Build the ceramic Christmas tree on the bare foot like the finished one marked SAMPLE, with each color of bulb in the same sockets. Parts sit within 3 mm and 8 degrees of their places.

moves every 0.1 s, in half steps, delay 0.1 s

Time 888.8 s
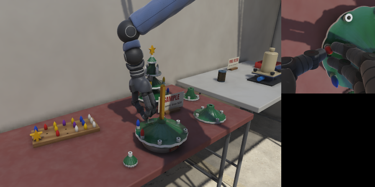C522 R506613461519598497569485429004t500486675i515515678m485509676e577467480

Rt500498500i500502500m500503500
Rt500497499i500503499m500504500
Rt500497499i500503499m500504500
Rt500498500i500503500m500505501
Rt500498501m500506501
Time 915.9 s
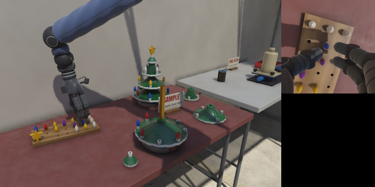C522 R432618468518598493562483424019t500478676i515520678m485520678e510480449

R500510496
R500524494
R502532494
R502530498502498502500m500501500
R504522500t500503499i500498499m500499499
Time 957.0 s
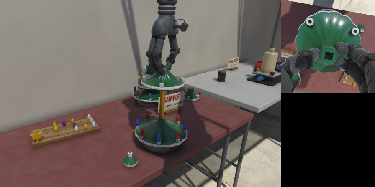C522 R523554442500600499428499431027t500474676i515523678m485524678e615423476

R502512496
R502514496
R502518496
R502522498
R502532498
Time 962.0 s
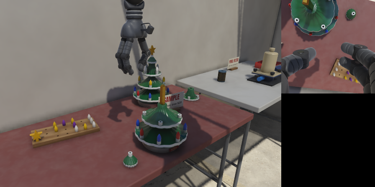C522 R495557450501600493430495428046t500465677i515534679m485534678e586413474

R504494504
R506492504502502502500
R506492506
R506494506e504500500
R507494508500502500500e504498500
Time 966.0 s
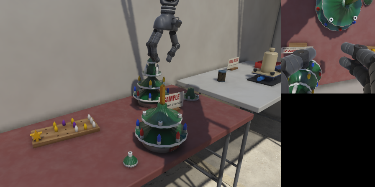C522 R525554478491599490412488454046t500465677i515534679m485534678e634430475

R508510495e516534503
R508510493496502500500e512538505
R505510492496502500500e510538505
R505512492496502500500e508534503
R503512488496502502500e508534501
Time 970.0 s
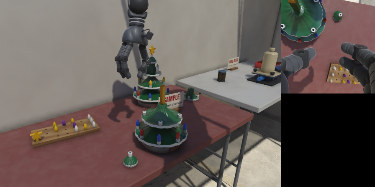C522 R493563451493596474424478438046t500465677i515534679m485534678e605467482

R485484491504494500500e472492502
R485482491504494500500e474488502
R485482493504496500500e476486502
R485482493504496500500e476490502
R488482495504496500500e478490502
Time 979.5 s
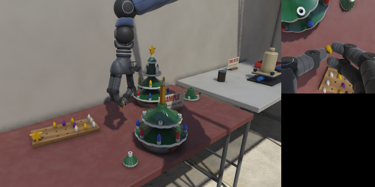C522 R488591448495598482433483428002t500487676i515515678m485508676e590463482

R598478491
R572494493
R544510495
R518510497
hold
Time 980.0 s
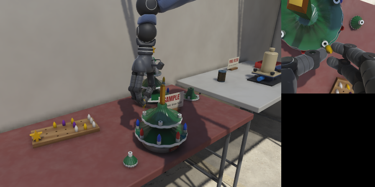C522 R504590447496598481433483428002t500487676i515515678m485508676e605463482

hold
hold
R502504498500500496500
R500510498500500494500
R498512498500500494500
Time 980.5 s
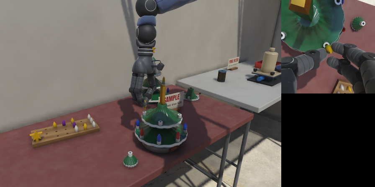C522 R504592447498598481432485428002t500487676i515515678m485508676e602463482

R498510498
R502508498
R504506498
R504506498
R502506496
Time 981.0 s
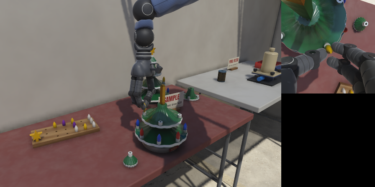C522 R504594447500598480432485428002t500487676i515515678m485508676e600464482

R500504496
R500500498
hold
hold
R502498498
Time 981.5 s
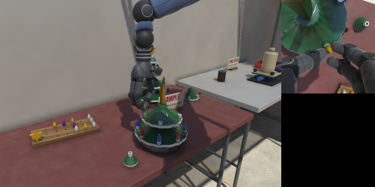C522 R504595447500598480432485428002t500487676i515515678m485508676e600464482

R502502498
R502504498
Rt500505498i500493497
Rt500502499i500498499
R502498498t500499500i500501500m500501500
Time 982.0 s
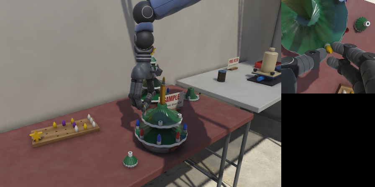C522 R504596447500598480432485428002t500487676i515515678m485508676e600465482

Rt500498500i500502500m500503500
Rt500496500i500503500m500504500
Rt500495500i500504500m500505500
Rt500495500i500504500m500507501
Rt500496501i500502500m500507502
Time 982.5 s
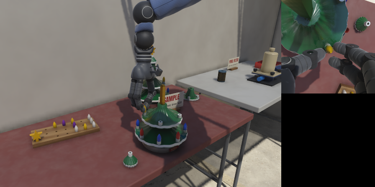C522 R504597447500598480432485428013t500481676i515520678m485514676e600465482

R500492496
R500472496i500499500m500504501
R500450498t500499500
R494436498
R480438499500498500500e492482501
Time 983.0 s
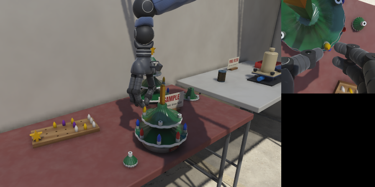C522 R503588447499598481432485428019t500479677i515520678m485520678e602463482

R448464504500496500500e452484500
R419494510500494500500
R401518511500494500500
R397528514500494502500
R399530514500494502500e393508486
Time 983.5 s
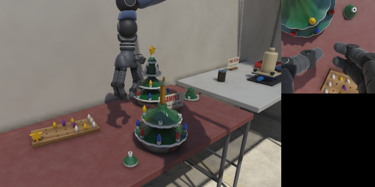C522 R482588451500598480436485425019t500479676i515520678m485520678e582462481

R401530513502494502500e390508480
R397528514502494502500e390516474
R399530514502494502500e391522470
R397530514502494504500e393520466
R397530514502494504500e393522460
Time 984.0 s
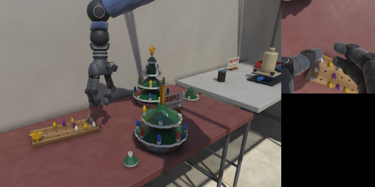C522 R455596456501598480440484421019t500479676i515520678m485520678e553464474

R399534514502494502500e390526450
R399532514502494502500
R397530514502494504500
R399532516502494504500
R403530515502494504500
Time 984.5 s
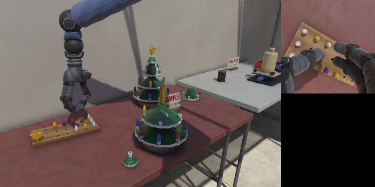C522 R427606460501598480445483418019t500479676i515520678m485520678e524472460

R407530513502494502500
R419528512504496502500
R428524509504496502500e400546395
R440522508502496502500e405550389
R454524505e420562392
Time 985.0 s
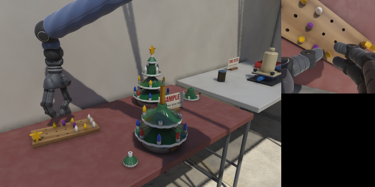C522 R405614464501598479449483416019t500479676i515520678m485520678e497482436

R472526502504498502500e441570406
R488516501e465556434
R500504498502500502500
hold
hold
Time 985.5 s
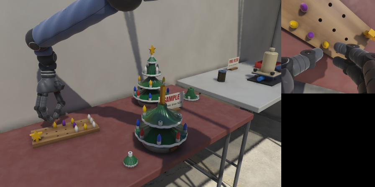C522 R400618466501598481450484415019t500479676i515520678m485520678e490490425

R510512495
R512524495
R510534493
R506528496i500499500
R507520491t500503499i500497499m500498499
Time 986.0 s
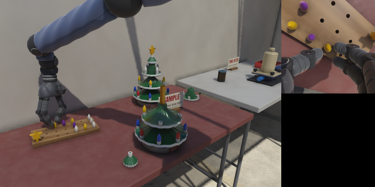C522 R401625465501598480450484415019t500479676i515520678m485520678e488497420

R508510495t500502500i500498500m500498500
Rt500502500i500498499m500498500
Rt500504499i500496499m500496499
R508502493t500505498i500495498m500496498
Rt500506498i500494498m500495498
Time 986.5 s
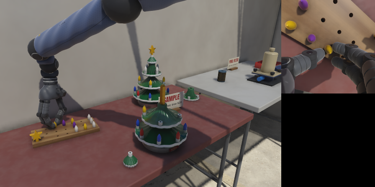C522 R401626466501598481450484415009t500484675i515516677m485516677e488499419

hold
hold
R507484491i500495499
R505462492m500499500
R516440497t500503499
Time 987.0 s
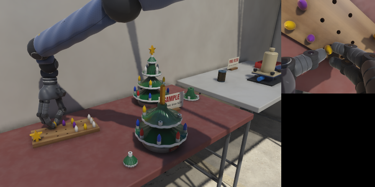C522 R400623465501598481450484415006t500485674i515515677m485513676e489495421

R534426497t500504499m500499500
R554432498i500495498m500499500
R570452495m500499500
R578470494t500504499i500494498m500499500
R584474494m500499500
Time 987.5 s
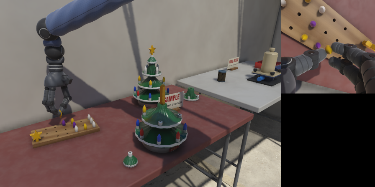C522 R413610465500598482450484415005t500486675i515515677m485512676e509478448

R596476495e586476572
R606476496m500499500e593472569
R614476498t500505498i500493498
R614476498
R614476496
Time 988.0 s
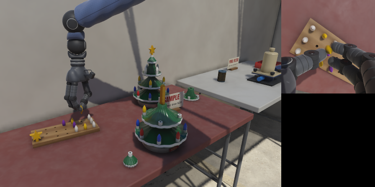C522 R440604464500598482450484415004t500486675i515515678m485511676e538469468

R612476496m500499500
R612476496e595484539
R614476496e595482535
R614474496
R614476498
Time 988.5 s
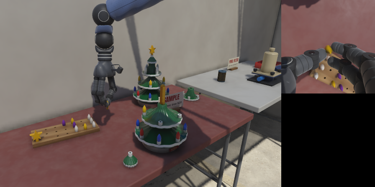C522 R469598463500598482450484415003t500486675i515515678m485510676e568465479

R612476498
R612476496e600492517
R612476496e601492513
R612476496e603492508
R612476496
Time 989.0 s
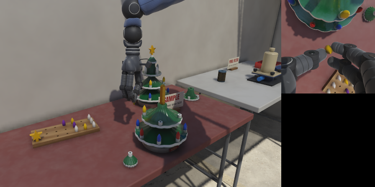C522 R499592462500598481450484415003t500486675i515515678m485510676e597462482

R610476496
R606478498
R588488497500500498500
R560504496
R532512496
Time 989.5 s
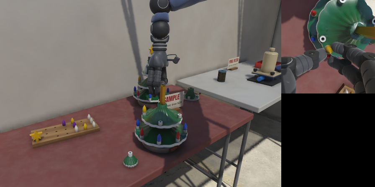C522 R522588461500598481450484415003t500486675i515515678m485510676e620463481

hold
hold
R502496498
hold
hold
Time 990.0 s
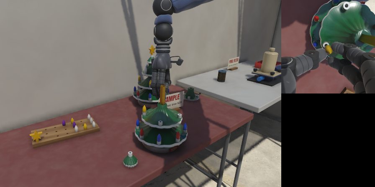C522 R524590461501598481450484415003t500486675i515515678m485510676e623463480

R500504498502500498500
R498510498504500498500
R500512496504500498500
R502510498
R502506498
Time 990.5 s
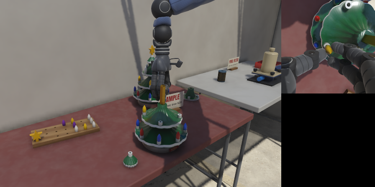C522 R524593461502598483450486415003t500486675i515515678m485510676e621464481

R502506498
R502506496
R500506496
R500504498
R502502498
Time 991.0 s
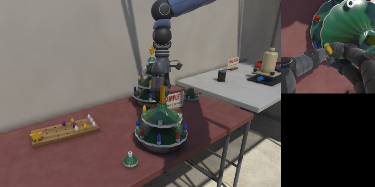C522 R524595461502598483450486415003t500487674i515515678m485510676e620464481

hold
hold
R504496498
R504490498
R502484498
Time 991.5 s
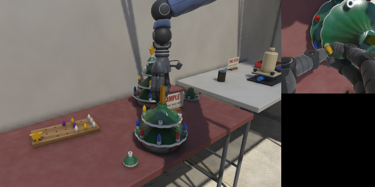C522 R524594461502598483450486415003t500487675i515515678m485510676e620464481

R502478496
R500480496
R500484498t500504499i500492497
hold
hold
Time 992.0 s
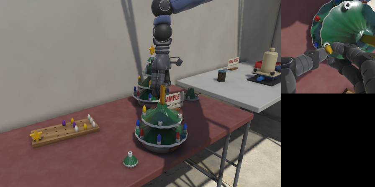C522 R524591461502598483450486415003t500486675i515515678m485510676e621463481

hold
R500502498498500498500
R500508498496500498500
R500510498
R502510496
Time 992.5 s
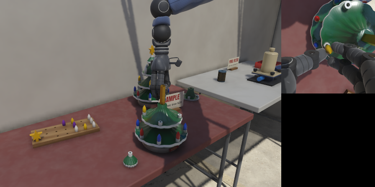C522 R524593461503598481450485415003t500486675i515515678m485510676e620464481

R502508496
R502506498
R500508498
R500508498
R500504498
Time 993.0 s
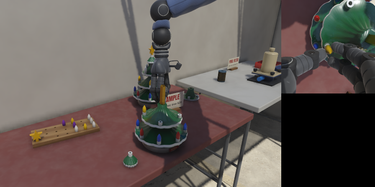C522 R524596461503598481450485415003t500486675i515515678m485510676e618464481

hold
hold
R502500496
R502504496
R502504498
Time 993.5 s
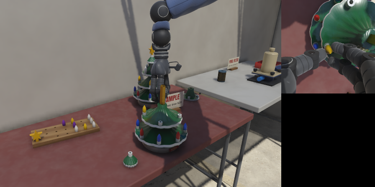C522 R524597461503598481450485415003t500486675i515514678m485510676e618464481

Rt500504499i500494498
R502500498t500501499i500498499
Rt500499500i500501500m500501500
Rt500497500i500502500m500502500
Rt500496500i500503500m500504500
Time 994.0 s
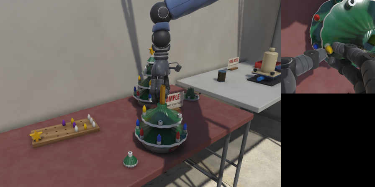C522 R524597461503598481450485415006t500485675i515516678m485510676e618465481

Ri500503500m500504500
hold
Rt500498501m500504501
R502492496t500498501i500501500m500504502
R502472496t500497501m500505502
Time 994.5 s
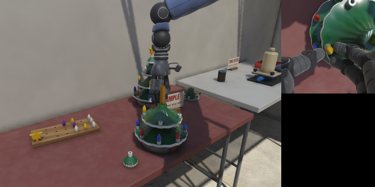C522 R524597461503598481450485415014t500481676i515519678m485516676e618465481

R500448498
R494434498500496498500
R484436495500492498500
R458462495500482500500e452488508
R433494495500474500500e415488510
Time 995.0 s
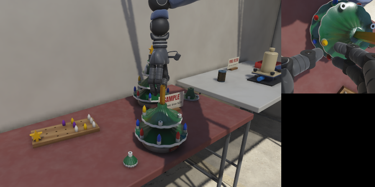C522 R520584461504598481455485412018t500479676i515520678m485519678e617462481

R415518494500466500500
R411528495500462500500
R411530493500462500500
R411530493502462502500
R411532493502462502500e379506485
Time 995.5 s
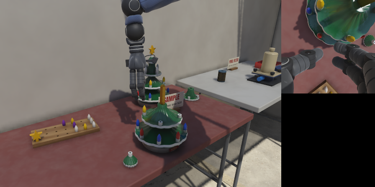C522 R496592461511598483487484402018t500479676i515520678m485519678e586462482

R409530493500462502500e380508479
R409530493500462502500e382510475
R411532495502462502500e385512468
R411530495502462504500e387512466
R411530493500462504500
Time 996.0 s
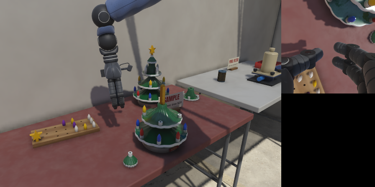C522 R472601460515598487522484404018t500479676i515520678m485519678e555464475

R411532493500462502500
R411532493502464502500
R411530493502464502500
R413530494500462502500
R421530494500466502500e403524435
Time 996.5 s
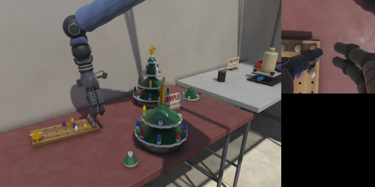C522 R450609460518598491550483415018t500479676i515520678m485519678e532468465

R431528493502472502500e415524438
R454526495502480504500e438524454
R478524498502488502500e466528468
R494514500e483520481
hold
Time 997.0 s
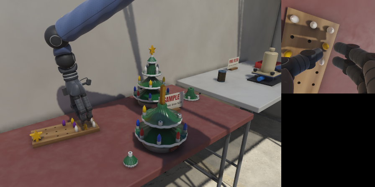C522 R437618460519598495566483427018t500479676i515520678m485519678e513473452

hold
hold
R502510496
R500524494
R502532494500500502500
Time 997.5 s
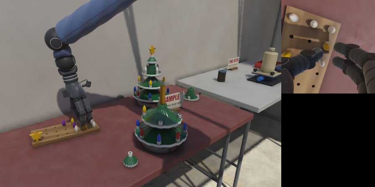C522 R437621459519598495566483427018t500479676i515520678m485519678e512475451

R502528498t500499500m500501500
R504520500t500502500i500498500m500499500
R502508498
R502502498
Rt500505499i500496499m500496499
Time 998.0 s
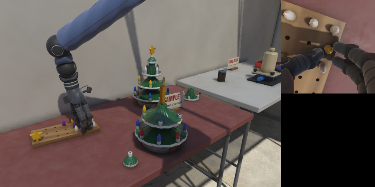C522 R437626459518598495566484427015t500481676i515518678m485518678e512478450

Rt500507498i500494498m500494498
Rt500504499i500496499m500496499
Rt500504498i500495498m500496499
R504492496
R504472498t500504499m500497500
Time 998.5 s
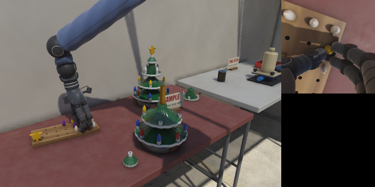C522 R437626459518598495566484427006t500486674i515515677m485512676e512479450

R506446498500500498500i500495499
R519428493
R539424481t500504499i500494499
R566434473t500505499i500493498m500499500e559452544
R589448461
